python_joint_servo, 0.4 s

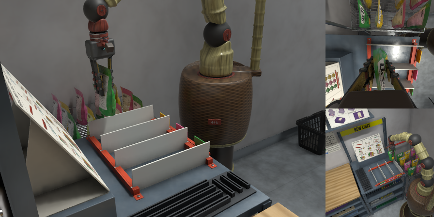R joints 42 15 27 83 0 56 93, 478 -408 222, -1 0 -100, -70 71 1, 28. Torso joints 259. Base. Camera 1493 -22 600, -90 -15 -40, -15 99 -3
arm.servo_j([0.737, 0.256, 0.463, 1.440, -0.007, 0.984, 1.629])
arm.gripper.move(0.028)
torso.move(0.259)
base.move(0.000, 0.000, 0.000)

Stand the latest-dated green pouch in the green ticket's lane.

arm.servo_j([0.542, 0.350, 0.427, 1.335, 0.005, 1.028, 1.817])
arm.gripper.move(0.027)
